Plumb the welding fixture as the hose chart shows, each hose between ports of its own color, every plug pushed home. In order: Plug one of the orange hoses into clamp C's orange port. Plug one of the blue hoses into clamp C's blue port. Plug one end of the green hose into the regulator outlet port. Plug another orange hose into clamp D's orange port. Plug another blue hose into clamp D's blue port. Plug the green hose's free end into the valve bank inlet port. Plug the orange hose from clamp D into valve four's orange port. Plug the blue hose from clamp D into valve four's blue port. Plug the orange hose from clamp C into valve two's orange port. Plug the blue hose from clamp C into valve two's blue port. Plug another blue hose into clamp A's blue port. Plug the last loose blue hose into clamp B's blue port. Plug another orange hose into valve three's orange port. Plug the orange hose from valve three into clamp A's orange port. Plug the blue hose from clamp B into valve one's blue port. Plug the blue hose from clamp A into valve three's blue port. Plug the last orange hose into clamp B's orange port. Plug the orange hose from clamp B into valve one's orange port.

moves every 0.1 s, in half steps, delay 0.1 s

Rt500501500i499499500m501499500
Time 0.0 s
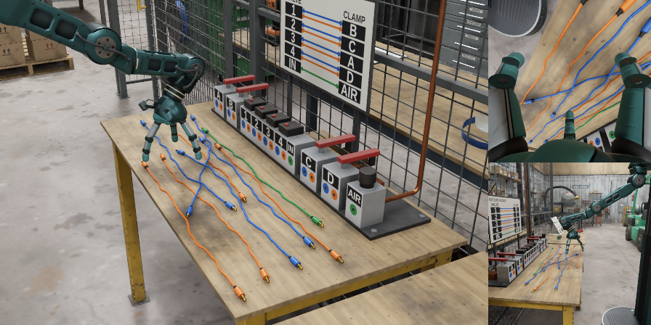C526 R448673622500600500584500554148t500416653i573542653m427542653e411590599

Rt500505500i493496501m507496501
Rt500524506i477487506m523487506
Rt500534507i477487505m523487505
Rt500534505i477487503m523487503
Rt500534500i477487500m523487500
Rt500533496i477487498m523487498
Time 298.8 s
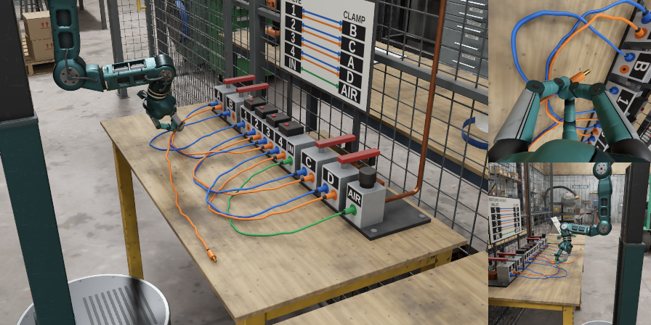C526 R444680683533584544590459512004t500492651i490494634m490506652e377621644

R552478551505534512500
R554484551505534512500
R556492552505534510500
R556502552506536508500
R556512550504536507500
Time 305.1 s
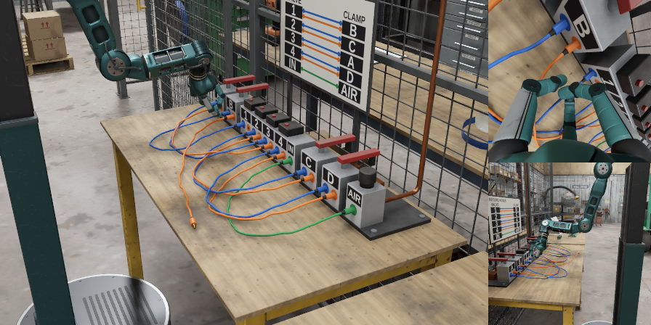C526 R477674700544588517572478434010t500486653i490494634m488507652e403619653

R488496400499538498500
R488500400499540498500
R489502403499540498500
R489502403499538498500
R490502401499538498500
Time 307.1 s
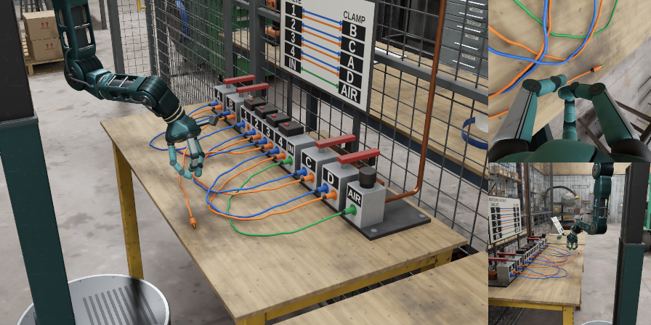C526 R465678592525585454444474421010t500486653i490494634m488507652e387621643

R494526436498530499500
R496528451498524499500
R498526464498518499500
R498520479498512499500
R499512489
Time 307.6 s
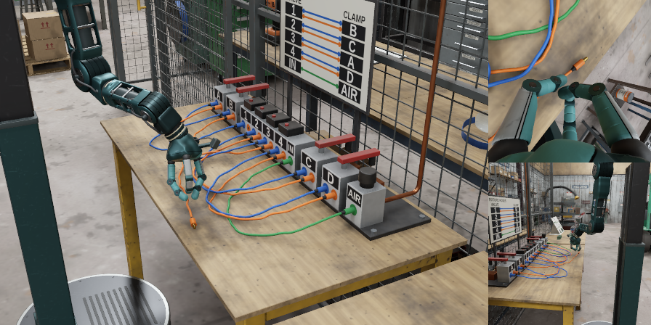C526 R463685575513584448425474439010t500486653i490494634m488507652e393621637

hold
hold
hold
hold
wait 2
R503504490
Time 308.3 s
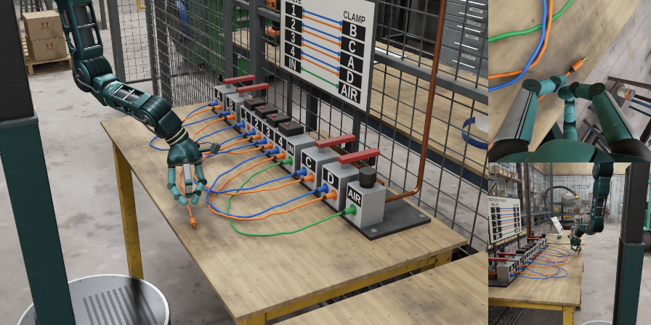C526 R463686573512584447424473441010t500486653i490494634m488507652e394620636

R506508481499500502500
R508516473
R508522473
R506528479
R502530486500498500500
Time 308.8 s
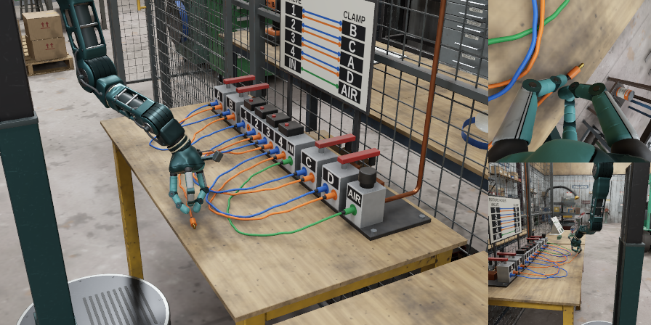C526 R465691568511584447424473441010t500486653i490494634m488507652e398619632

R502524492
R501514498
R499508502t500498501
Rt500496501m500500501
Rt500495502
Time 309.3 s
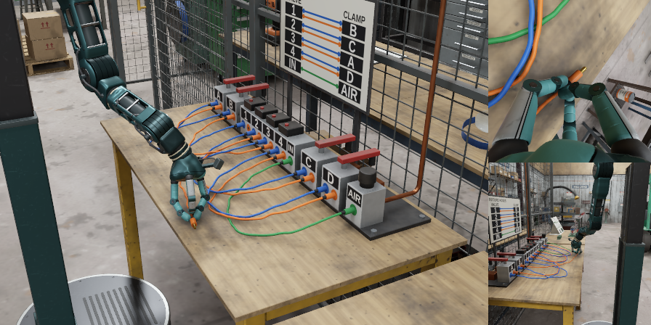C526 R465694566512584446425473440008t500488652i490494634m488507652e400618629

Rt500494502m499500502
Rt500493503m498501502
Rt500492503m497502502
Rt500510498m512493493
R499508502t500521490m518490488
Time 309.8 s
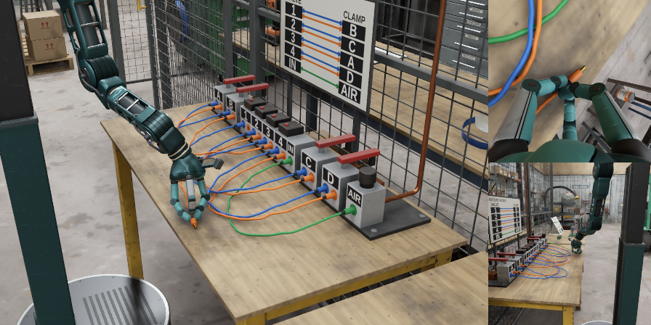C526 R465694566512584446425473440008t500487652i490494634m489506652e400618629

hold
Rt500516491m516491489
Rt500515492
hold
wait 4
R497488510501496502500
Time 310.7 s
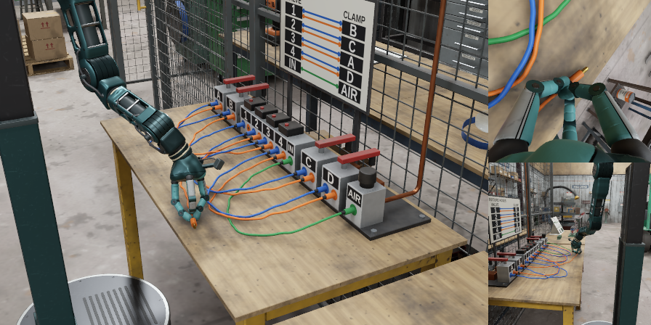C526 R466694566512584447425473440004t500491651i490494634m490505652e401618629

R500468521501492502500
R506448537500482500500
R508442559500474500500
R510446574500468500500
R510456578500464500500
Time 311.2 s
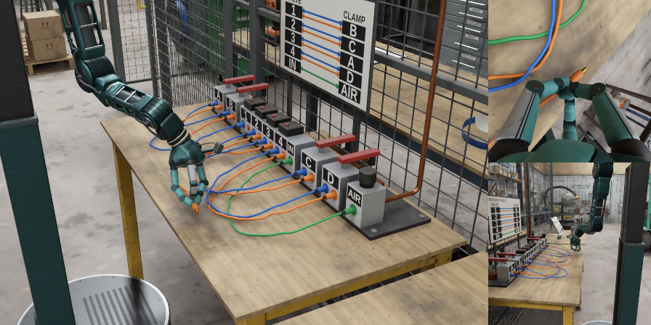C526 R467685574518584449433473431004t500491652i490494634m490505652e395620635

R512468581500462500500
R512478581500462500500
R512484581500462500500
R512486581500462500500
R514488581500464500500
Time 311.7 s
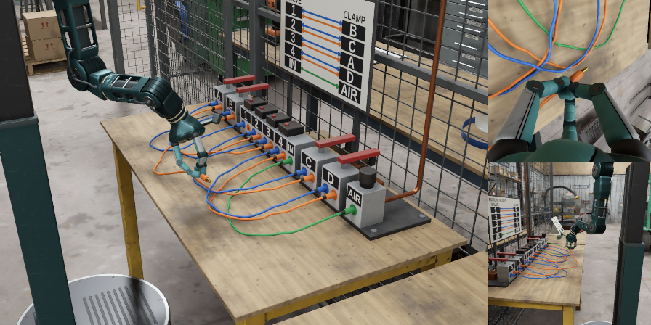C526 R470677596534584458460472412004t500491652i490494634m490506652e388621642

R514490581502464501500
R512492581502462501500
R512492581502462501500
R512494581500462500500
R514494581501462498500
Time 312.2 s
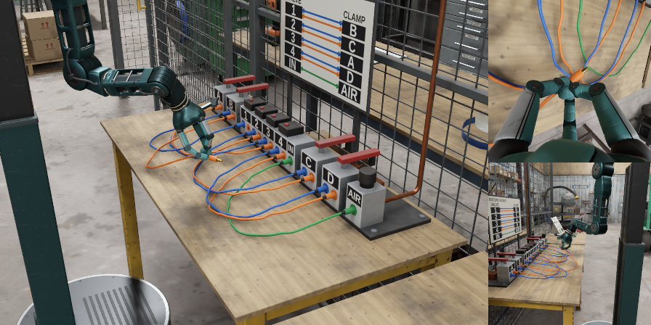C526 R474674619546584472493472404004t500491652i490494634m490506652e385622645

R514494581502464501500
R514496581502464501500
R514496579500462500500
R512498579500462500500
R514498579502462501500
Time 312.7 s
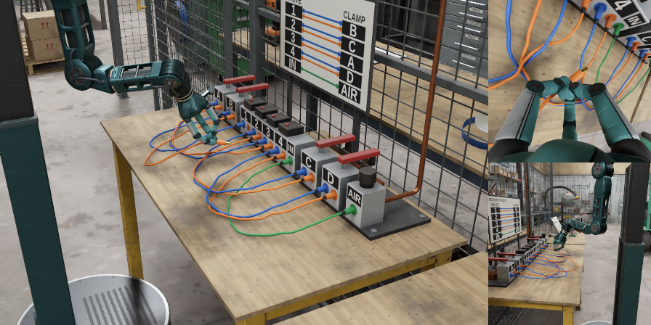C526 R477673641553584489526472408004t500491652i490494634m490506652e387622645

R514500581502462501500
R515502582502462501500
R516506580502462501500
R517512578502464501500
R517518576500464500500
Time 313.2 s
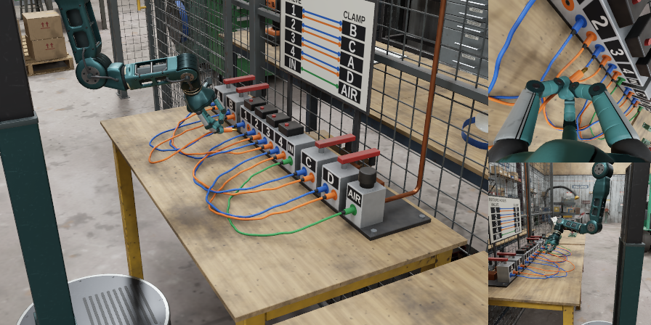C526 R481673664554584509557472422004t500491652i490494634m490506652e394621645

R519526570500466500500
R520532560502470501500
R517534547502476501500
R515530534500482500500
R513520520500490500500
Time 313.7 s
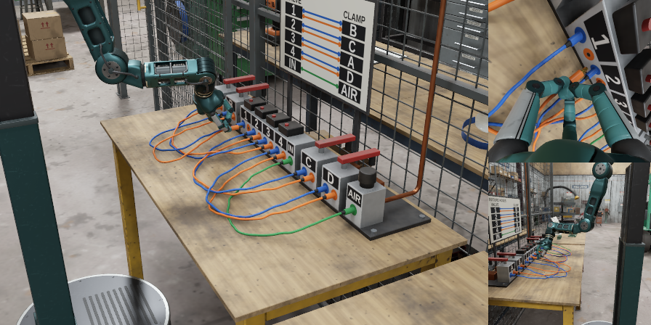C526 R486680682549584524576472442004t500491652i490494634m490506652e407618649

R507510511
hold
R500500500
hold
hold
hold
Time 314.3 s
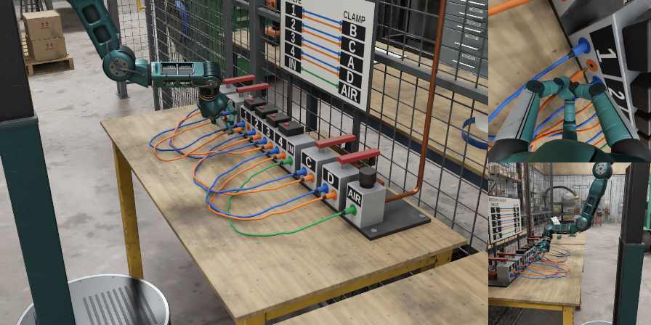C526 R488683685548584526579472445004t500491652i490494634m490506652e411617650

hold
R500500500
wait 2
R506500502499504502500
R512498503499506502500
R513498506499504502500
R511500505
R511500505
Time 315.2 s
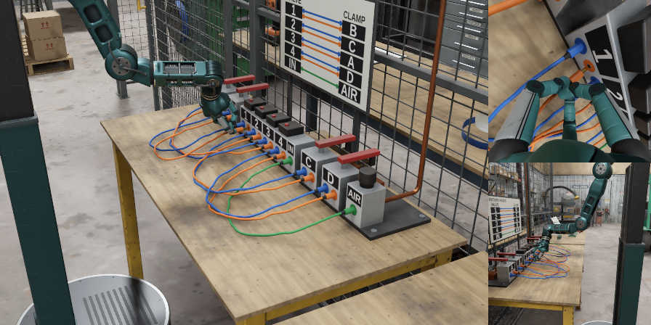C526 R490683685547585525578473443004t500491652i490494634m490506652e413616650

R511498505
R509498505
R505500504
R506500502
hold
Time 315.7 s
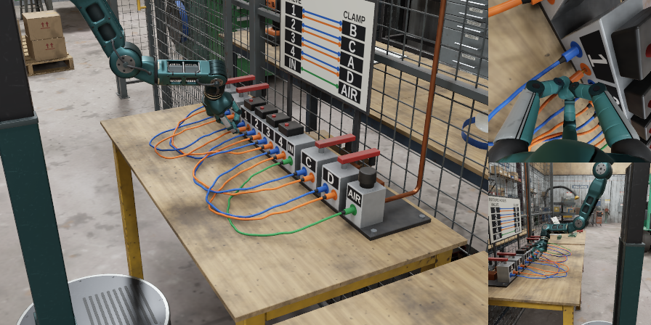C526 R492683687547585524578474443004t500491652i490494634m490506652e415615651

hold
hold
R511498505
R518498510
R524494511
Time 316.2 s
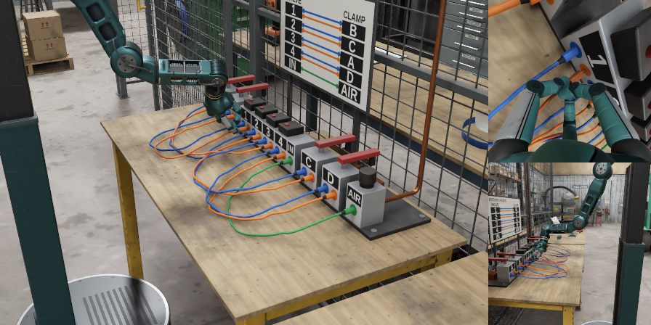C526 R492684687546585524578474443004t500491652i490494634m490506652e416615651

R528494512
R533494514
R537492517
R533492516
R526494512
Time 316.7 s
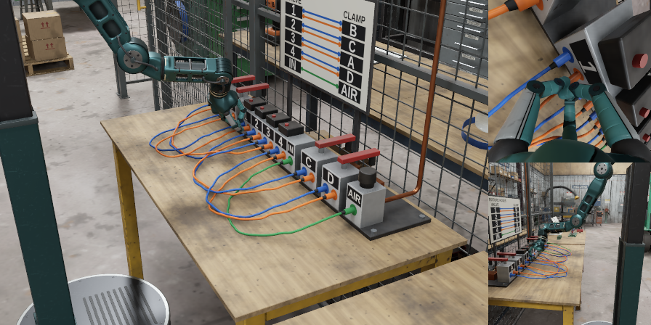C526 R496683688545586524578474443004t500492651i490494634m490506651e421612653

R517494507
R508494502
R498498499
R492500498
R492502498
